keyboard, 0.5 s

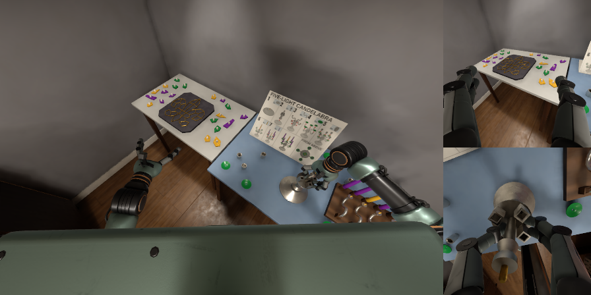R 397 638 233, 0 100 0, 64 0 -77, 28, tips 0 -24 144, 12 18 146, -12 25 146. L -253 505 325, 6 25 97, 98 17 -10, 126, tips 0 75 145, 12 -74 147, -12 -74 147. Base. Camera 1567, 0 84 54, 100 0 0

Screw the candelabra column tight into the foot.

R> w1 z7 thumb 0 -24 8 index 0 24 8 middle 0 23 6
